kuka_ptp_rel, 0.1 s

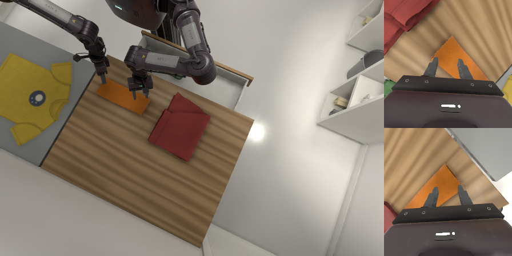R joints 116 20 -126 130 -60 -19 54, 398 -80 936, 38 1 -92, -60 -76 -25, 48. L joints 102 43 -114 133 -70 -27 37, 404 144 936, 38 -1 -93, 60 -76 25, 49. Torso joints 753. Base. Camera 637 533 2011, -18 -8 -98, -42 91 0

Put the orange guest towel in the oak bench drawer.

R: PTP_REL {A1 0.11, A2 -0.27, A3 -0.22, A4 -0.59, A5 0.59, A6 0.92, A7 -4.71}
R: GRIP(49.1)
L: PTP_REL {A1 0.04, A2 0.13, A3 -0.08, A4 -0.88, A5 0.65, A6 1.23, A7 -5.36}
